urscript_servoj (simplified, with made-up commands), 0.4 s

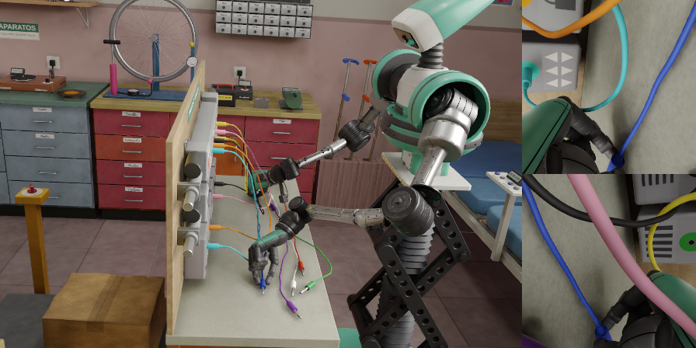R joints 18 31 -47 92 -21 -80 35, 468 -275 834, -1 -68 -74, 100 -1 0, 1, tips 14 37 125, 15 62 126, 7 43 71, -10 40 62, -21 39 56. L joints 31 40 -66 93 -11 -82 47, 467 288 834, 1 69 -72, -100 1 0, 3, tips 15 -33 124, 16 -58 126, 6 -44 71, -10 -40 63, -21 -39 56. Torso joints 375. Base. Camera 561 1454 1590, -6 -93 -36, -100 4 6
right: servoj([0.3134, 0.5364, -0.8212, 1.6108, -0.3689, -1.4048, 0.6184])
right: rq_move(253)
right: set_thumb([0.014, 0.037, 0.125])
right: set_index([0.015, 0.062, 0.126])
right: set_middle([0.007, 0.043, 0.071])
right: set_ring([-0.010, 0.040, 0.062])
right: set_little([-0.021, 0.039, 0.056])
left: servoj([0.5385, 0.6992, -1.1565, 1.6230, -0.1852, -1.4346, 0.8132])
left: rq_move(248)
left: set_thumb([0.015, -0.033, 0.124])
left: set_index([0.016, -0.058, 0.126])
left: set_middle([0.006, -0.044, 0.071])
left: set_ring([-0.010, -0.040, 0.063])
left: set_little([-0.021, -0.039, 0.056])
set_torso([0.375])
set_base([0.000, 0.000, 0.0000])

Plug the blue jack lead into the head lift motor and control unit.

right: servoj([0.2955, 0.5672, -0.8050, 1.7055, -0.3542, -1.4601, 0.5912])
right: rq_move(255)
right: set_thumb([0.015, 0.047, 0.122])
right: set_index([0.016, 0.052, 0.123])
right: set_middle([0.007, 0.043, 0.066])
right: set_ring([-0.010, 0.040, 0.059])
right: set_little([-0.021, 0.040, 0.053])
left: servoj([0.5337, 0.7310, -1.1437, 1.6989, -0.1716, -1.4779, 0.7961])
left: rq_move(255)
left: set_thumb([0.016, -0.043, 0.122])
left: set_index([0.017, -0.045, 0.122])
left: set_middle([0.006, -0.044, 0.066])
left: set_ring([-0.010, -0.040, 0.059])
left: set_little([-0.021, -0.039, 0.053])
set_base([0.000, 0.000, -0.0002])
